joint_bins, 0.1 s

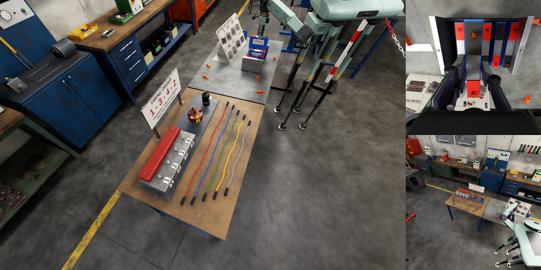R joints -68 119 58 107 51 107 -33, 591 19 245, 0 0 -100, 34 94 0, 27. Torso joints 605. Base. Camera 938 1493 947, 8 -57 -82, -100 -5 -7

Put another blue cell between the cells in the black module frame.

127 125 131 133 131 124 127 36 128 128 128 128
